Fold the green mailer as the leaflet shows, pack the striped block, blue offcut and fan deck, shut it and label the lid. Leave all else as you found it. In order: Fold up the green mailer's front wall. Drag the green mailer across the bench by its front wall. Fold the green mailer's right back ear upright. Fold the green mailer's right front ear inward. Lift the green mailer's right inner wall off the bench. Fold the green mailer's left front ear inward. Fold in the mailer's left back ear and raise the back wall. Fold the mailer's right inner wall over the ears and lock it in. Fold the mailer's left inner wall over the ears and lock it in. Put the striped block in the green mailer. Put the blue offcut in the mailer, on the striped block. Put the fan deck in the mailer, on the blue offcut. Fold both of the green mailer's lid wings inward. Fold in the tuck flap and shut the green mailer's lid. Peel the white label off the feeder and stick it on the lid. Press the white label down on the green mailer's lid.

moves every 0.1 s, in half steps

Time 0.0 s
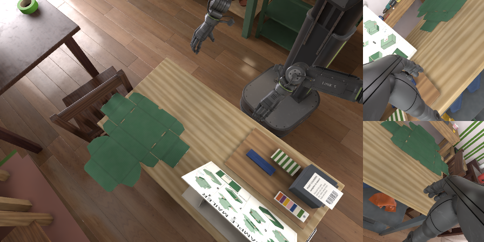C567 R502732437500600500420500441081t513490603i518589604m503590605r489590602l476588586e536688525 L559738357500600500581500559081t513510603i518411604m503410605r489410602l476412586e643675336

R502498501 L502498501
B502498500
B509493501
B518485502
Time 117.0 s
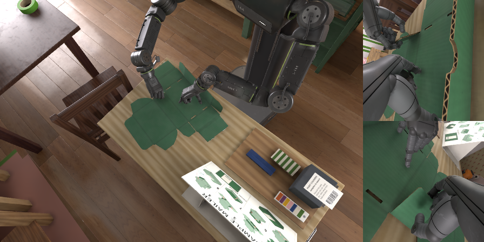C567 R443760392487599490557499418010t515525591i514558594m505537562r491534555l482533550e458705482 L482766383498595469600500491061t512510602i513410603m505463562r492467556l482467550e573726361

R465510513i500494497 L500512500t505497500
R468514512i501492496 L500496500t500497500
R475516510i501490495 L495480503t504497500i505504501
R488508505i501491496 L481478509t499497500i504504501
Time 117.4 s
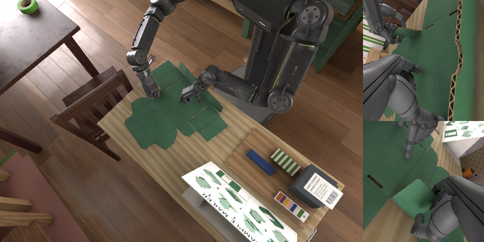C567 R437762393487599491557500418008t515524591i515554591m505536562r491534555l482533550e458705481 L481765383498595469600499491057t514507602i516413605m505463562r492467556l482467550e572726361

Ri500496499 L468482520t499502501i503501500
Ri500501502 L456488524t498503501i498496498
Ri499503502 L451494520t500503501i495494498
L462506511t500502500i495494498
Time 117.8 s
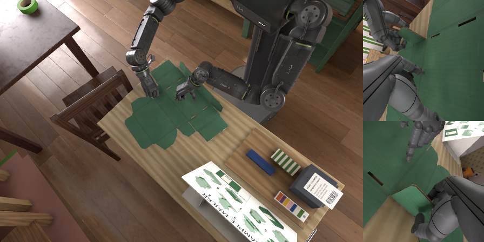C567 R437761394487599491557500418007t515525591i515552591m505536563r491534555l482533550e457705482 L474763386499595469600498491058t513510603i516415606m505463562r492467556l482467550e565725364

R502500501 L477516502
Ri500501500 L490520497
L499520498
L501520498
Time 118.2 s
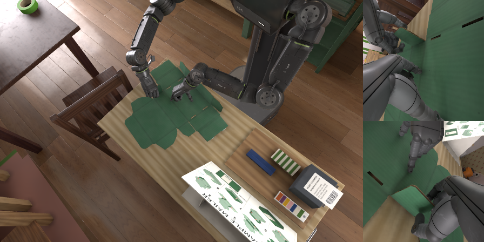C567 R437761394487599491557500418008t515525591i515554591m505536563r491534555l482533550e457705482 L471765386499595469600498491061t513511603i513411604m505463562r492467556l482467550e563725366

L502520499
hold
hold
L501516496t502499501
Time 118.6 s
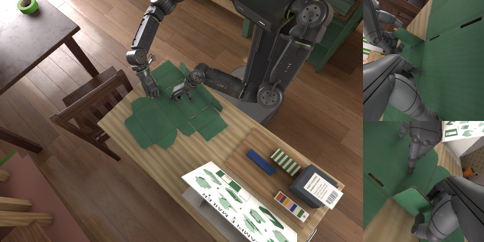C567 R438761394487599491557500418008t515525591i515554591m505536563r491534555l482533550e458705481 L471766386497595469600500490062t511512603i511410603m505463562r492467556l482467550e563726366

Li503501501
Lt503498501
Rt500503500i500497500 Li504501501
R498500499t500505500i501495500 L501518496
R498500501 L501522496t504497501i505501501
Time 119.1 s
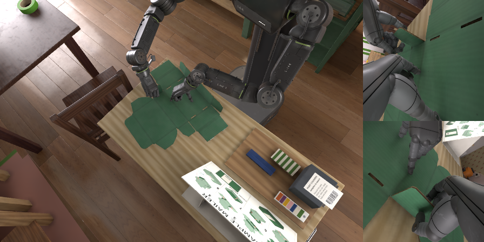C567 R437761394487599491557500418003t515528591i515550591m505536563r491534555l482533550e458705481 L471766386497595469600500490063t511512603i511411604m505463562r492467556l482467550e563726366

Ri501495500 L499524496
R499500504500502500500t500502500i500495500
Rt500502500i500495500 L501526496t505495502
R499502502t499503500i500495500e496494507 Li506500501
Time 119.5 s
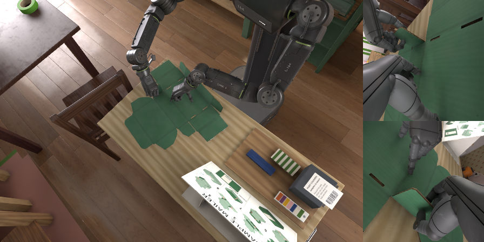C567 R438761395487599491556500417000t515530591i516545592m505536563r491534555l482533550e457705482 L470766386496595469600501490063t511513602i511412604m505463562r492467556l482467550e563726366

R499502502t500504500 Lt505494502
Rt501504497i501496497m500500499 Li507500501
R501498502498500501500t502511492i502489492m500500498r500500498l501500498 Lt506493503
R505494503t503518487i504483486m500500497
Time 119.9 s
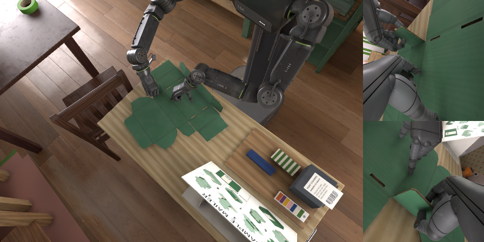C567 R438761395486599491556500417000t515532590i516544592m505537561r491534554l482533549e457704483 L471766386496595469600501490063t511513602i511411604m505463562r492467556l482467550e563726366

R510490509497498503500t503519487i504483485m500500497r500500497 Lt507492503i508500501
R513488512497496503500i504482485m500500497l501500498
R515488514497492505500r500500498
R516488517497490505500t503519487m500500497r500500498l500500498
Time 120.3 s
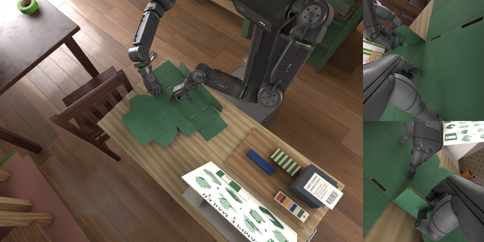C567 R440758396484598488559500419000t514533590i516544592m505537558r492534552l483533547e456704486 L471766386496595469600501490062t512512603i512411604m505463562r492467556l482467550e563726366

R518488519496488507500r500500498l500500498 Lt507492503i508500501
R521490520496488507500 L501528498
R525492521494486507500i505481484m500500498r500500498l500501498
R527494522495486505500 L502528499
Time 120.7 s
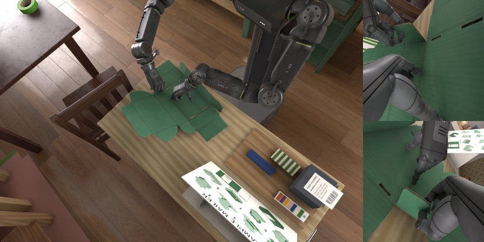C567 R443756398480597483564500423000t513533591i516544592m505537555r492534549l482533544e456703491 L471766386495595469599502490061t512511603i513411604m505463562r492467556l482467550e564726366

R529498524495486505500
R525500521497486505500t505519486m500501498r500501499l500501499 L502528501
R518504517497490503500 Lt508493502
L501530498
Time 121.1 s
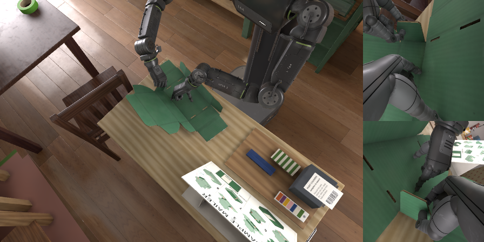C567 R447755401478595479569500428000t513533591i516544592m505538553r492534548l482535543e456703496 L471766387495595469599502490059t510509603i514412604m505463562r492467556l482467550e564726366

Lt510494502
Rr500501499
Lt511495502
Lt512495502i505499500
R503506503
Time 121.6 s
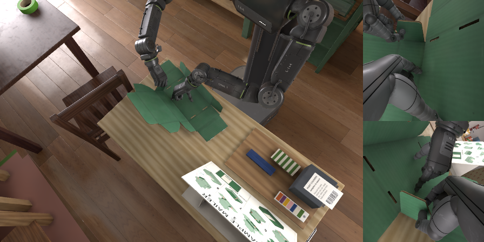C567 R447755402478595479569500428000t513533591i516544592m505538553r492535547l482535543e456703496 L471766387495595469599502489059t510509603i514412604m505463562r492467556l482467550e564726366

R510506509499500502500 L499526496t513496502i504499500
R517506513497500503500
R522510518497500505500 Lt514496501i504499499
R527514522495500505500 Li503498499
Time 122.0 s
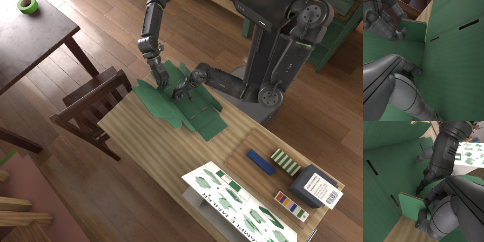C567 R449755403476594477569500428000t513533591i516544592m505538553r492535547l482535543e457703499 L471766387495595469599501489059t511510603i515413605m505463562r492467556l482467550e564726366

R529520522494500507500 L500526494t513496501
R528522520495500505500 L502526494t513496501
R524524519497500503500 Li502495498
R519524513
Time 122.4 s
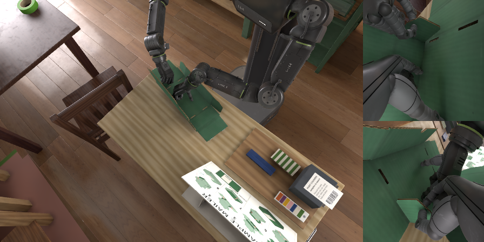C567 R454758407473593474569500427000t514533590i516544592m505538553r492535547l482535543e458704504 L471766387496595469599501489058t512509604i516414605m505463562r492467556l482467550e564726366

R514522510 Li501494497
L500526494t513498501i501493497
Li501492496
R502512501 Li500491496
Rt505519487r500501499 Li500490495
Lt511499500i499489495
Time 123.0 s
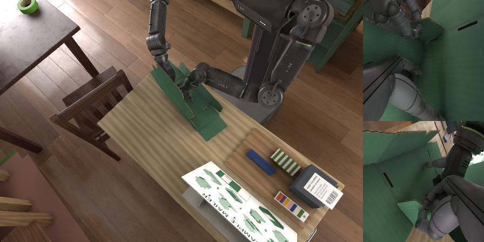C567 R455759408473592474569500427000t514533590i516544592m505538553r492535547l482535543e458704506 L471766388496595469599501489058t513509604i515414605m505463562r492467556l482467550e564726366

Li499489494
R498508499t504514492i503486490 Li498488494
R488498493503500497500t501504498i501495497 Lt512500500i498487493
R475488485505500495500t500499500i500501500 Li498487493
R463482476508500494500t500498500 L498524491i498486493
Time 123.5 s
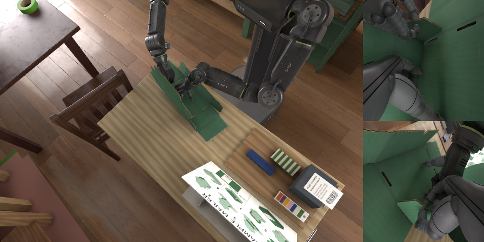C567 R454758407474593475569500427000t513532590i516544592m505538553r492536547l482535543e458704504 L472766388497595469599500488059t513509604i514412604m505463562r492467556l482467550e563726366

R458484470508500492500t500498500i500502500e487488457 Lt512501500i498486493
R461486469509502490500t500497500i499503500 L500522492i498487493
R467488475508504492500t500494500i499508500m500500502r500500501l500500501 L500520492i499488493
R477486484t500489501i498512500m500499505r500500503l500499503 Lt511501500
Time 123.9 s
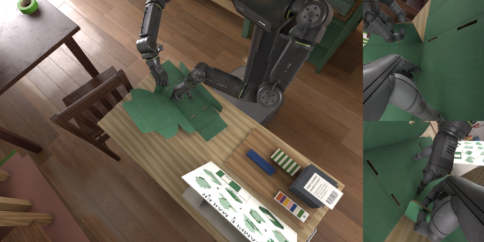C567 R447755403479596480568500427003t513528590i515549592m505538553r492536547l482535543e456703497 L471766387498595469599498489062t514510603i512408603m505463562r492467556l482467550e563726366

R490478491502504499500t500489500i498512500m500500505r500497504 L503514495
R500458500500500500500t500493500m500500505r500498505l501499504 L507502498i500491495
R513440512501504498500i500504499m500500504r500499502l500500503 L510488501t509500500i500493496
R535440538503532488500m500499504r500500502 L515476506i500495497
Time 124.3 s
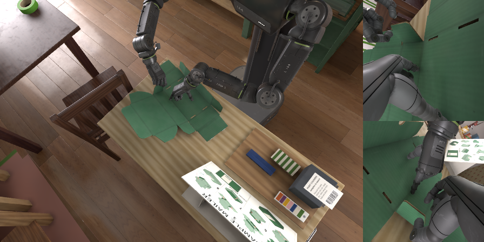C567 R446749402479596481567500426018t513518591i514560592m505537560r492534552l482533547e455700497 L471766387499595469599497490064t518510604i512403600m505463562r492467556l482467550e563726366

R558452569509566473500r500500502l500500501 L517468507501502502500t505500499i500498498
R574468594508600461500l500500501 L520472501506516502500t496500500i501505503
R578480602503614457500r500500502 L522486489513534499500t491500500i501507503e526474455
R578496589495604465500r500500502 L526498472520560493500t492500500
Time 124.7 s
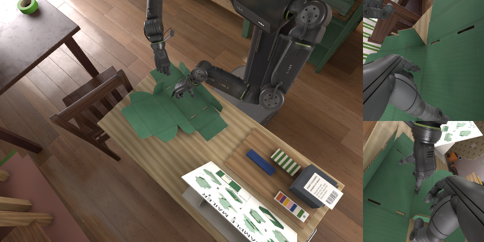C567 R457743416490599493524495403018t513518591i514561591m505536562r492534554l482534549e457695515 L474761387497596472598498482063t518511603i513408602m505463562r492467556l482467550e566724362

R574510572489582478500l501499501 L530502458528580489500t495500500i500503501
R570524556489564489500 L532502449533592486500
R561536550489552493500 L528500450533592484500t499500500
R547542540491544495500 L522498458528578487500
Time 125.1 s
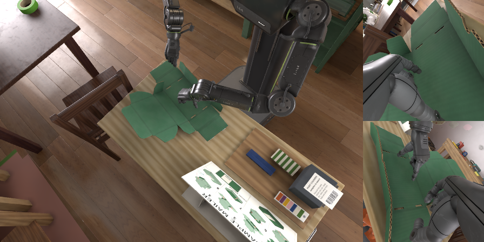C567 R469746427496599489480489403019t513518591i514561591m505536562r492534556l482533550e463694528 L479762381496599490578497437061t513510603i513411603m505463562r492467556l482467550e570714351

R533544530494534498500 L514500471522558489500
R518542517496526501500 L508510486512534493500
R509540506498520501500 L504520493
R504540501500514500500 L502530499
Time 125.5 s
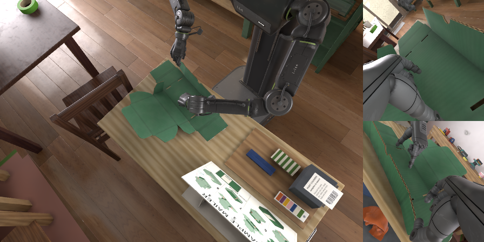C567 R473753431495599487463486408019t513518591i514561591m505536562r492534556l482533550e467699531 L481764377500600500558500419061t513510603i513411603m505463562r492467556l482467550e566712352

R502538499500510500500 L502532499
R502526499 L504524501
hold
hold
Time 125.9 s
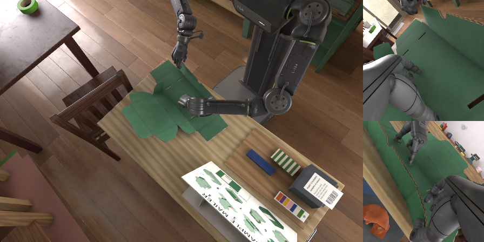C567 R473758431494599487459485410019t513518591i514561591m505536562r492534556l482533550e468702530 L481766377499600500558500419062t512512603i512410603m505463562r492467556l482467550e565713353

hold
Li501501501
Lt500498501
hold
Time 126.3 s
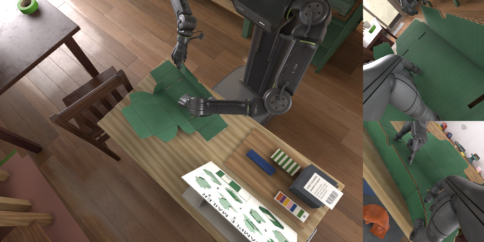C567 R473758431494599487459486410019t513518591i514561591m505536562r492534556l482533550e468703530 L481766377499600500558500419063t513512603i512410604m505463562r492467556l482467550e565713353

R501502498 Lt500497501i501501500
R501510498502500501500 L504520499499500498500
R499518498 L502522499497500497500i502502500
R497518495 Lt501496501
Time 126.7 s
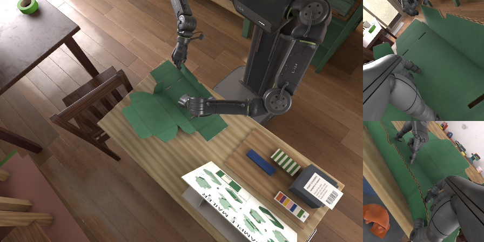C567 R473760431494599487459486410019t513518591i514561591m505536562r492534556l482533550e468704529 L481766377500600500558500419063t513512603i512409603m505463562r492467556l482467550e565713353

R489510493502498501500 L504524501497500497500
R471498484501494498500 Li501505502
R451490473503488497500 L504524501i501507503
R446486454505478491500 Li501510503
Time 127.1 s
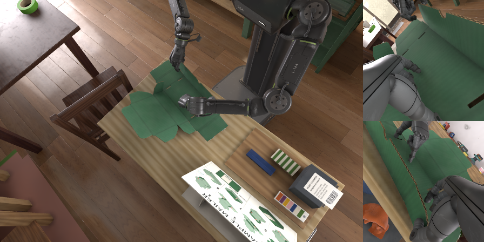C567 R469760429495599488462487408019t513518591i514561591m505536562r492534556l482533550e467703528 L481766377499600499558500419063t513512603i512409603m505463562r492467556l482467550e565713353

R453488438509468484500e458482439 Li502512504
R471494422511456476500 Lt501495502i502513504
R492500413510446472500 Li502514504
R519508412510434472500t501501499 Lt500494502
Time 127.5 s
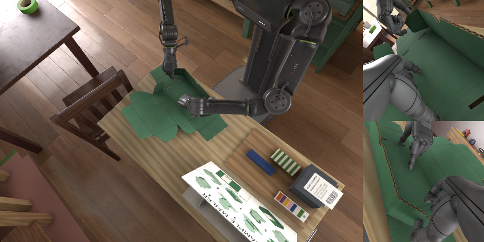C567 R464760417509599495483496402019t513517591i514561591m505536562r492534556l482533550e460701515 L481766377499600500558501419062t513512603i513411604m505463562r492467556l482467550e565713353

R543514418507426473500
R562520432506424477500t501501499
R574526449507428481500 Lt500493502
R578530471506442487500t501501500
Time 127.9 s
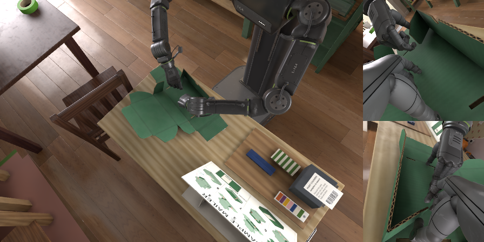C567 R473763405523597507526500403018t514518590i514561591m505536562r492534556l482533550e457705496 L480766377499600500558501419062t513512603i513411604m505463562r492467556l482467550e565713353

R571528490504458493500 Lt499493502
R549520501501476496500
R528510503t500501500 Lt499493502i501514503
Lt499492502
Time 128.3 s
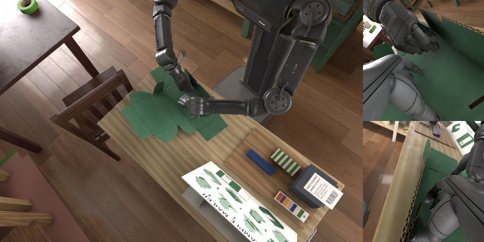C567 R482766404524596513544501410018t514518590i514561591m505536562r492534556l482533550e458708490 L481766377499600500558500419062t513512603i513411604m505463562r492467556l482467550e565713353

R494498500500504500500
R463484500499518502500t501500501
R434468505497536505500
R415456523494558513500
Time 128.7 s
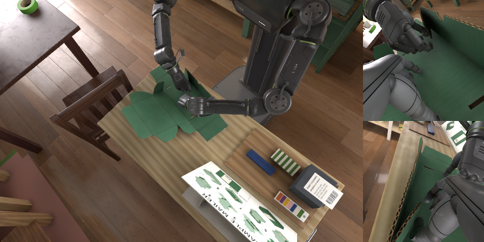C567 R478764405524596510536501407018t514519591i514561591m505536562r492534556l482533550e458707493 L481766377499600500558500419062t513512603i513411603m505463562r492467556l482467550e565713353

R414452543491574518500 L504524499
R426456567489580524500t500499500 Lt500493501
R438466577487568524500 L504522499499500498500
R444478572489532520500 L504520499t499494501
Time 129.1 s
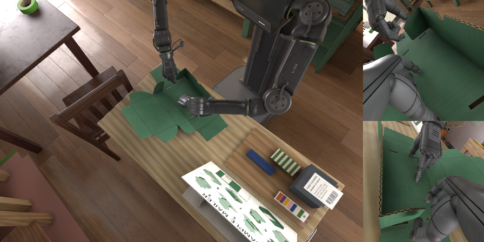C567 R464757414513599496494497400018t514518591i514561591m505536562r492534556l482533550e458699511 L481766377499600500558500419062t513512603i513411603m505463562r492467556l482467550e565713353

R440490561490494516500 L504520499501500498500
R436498553493462512500
R435502551495444511500
R434502555495434509500
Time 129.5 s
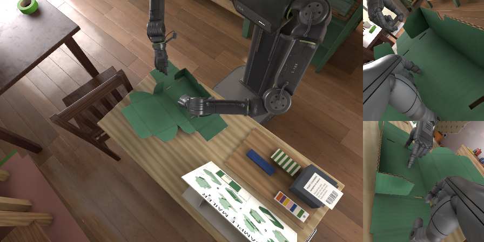C567 R453756424506600492506492401019t514518591i514561591m505536562r492534556l482533550e459693520 L481766377499600500558501419062t513512603i513411604m505463562r492467556l482467550e565713353

R439502556496430507500
R448502554495434505500
R461506545495444503500
R473518532496464501500
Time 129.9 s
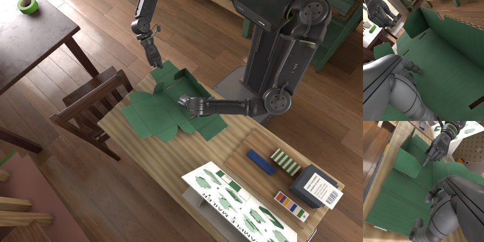C567 R444756434505599491543490410019t514518591i514561591m505536562r492534556l482533550e459693520 L481766377499600500558501419062t513512603i513411604m505463562r492467556l482467550e565713353

R484530521
R491546512496496499500
R496550507496500499500e503520490
R499538504e500512492
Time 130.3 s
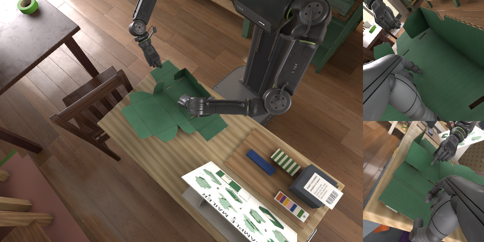C567 R441763437507599489550487414019t514518591i514561591m505536562r492534556l482533550e459697519 L481766377499600500558501419062t513512603i513411604m505463562r492467556l482467550e565713353

hold
R501504498500500500500
hold
hold
hold
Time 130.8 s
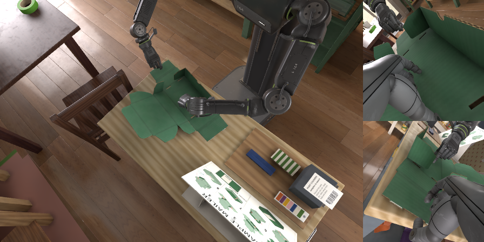C567 R441765437507599489550487414019t514518591i514561591m505536562r492534556l482533550e459697518 L481766377499600500558501419062t513512603i513411604m505463562r492467556l482467550e565713353

hold
Lt498495500
hold
hold
Lt498494501
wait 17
Lt497494501
hold
hold
hold
hold
hold
hold
hold
hold
hold
Li500513503
hold
hold
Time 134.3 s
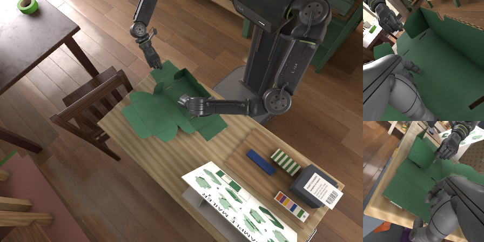C567 R441765437507599489550487414019t514518591i514561591m505536562r492534556l482533550e459697518 L481766377499600500558501419062t512512602i513411604m505463562r492467556l482467550e565713353

Li501513503
hold
hold
hold
hold
hold
Lt498494501
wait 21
R501508498491500495500
R503514497480500489500 L504522499
R505516495477500486500
R505512495478500488500 L504524499
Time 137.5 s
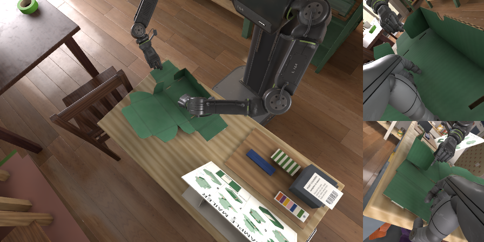C567 R442767436512597480549477416019t514518591i514561591m505536562r492534556l482533550e460700518 L481766377499600500558501419062t512512602i513411604m505463562r492467556l482467550e565713353

R506508491484500491500
R507504489486500492500
R507502488
R507502488493500496500
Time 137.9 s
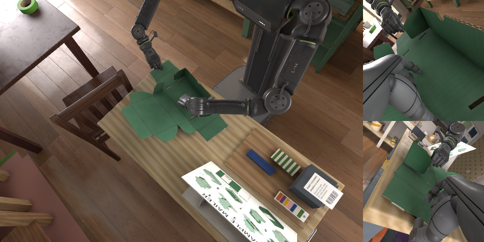C567 R443767435516595472548467418018t514518590i514561591m505536562r492534556l482533550e462703518 L481766377499600500558501419062t512512602i513411604m505463562r492467556l482467550e565713353

hold
hold
R504498493499500498500 Li502513503
R506492493497500497500t500501500
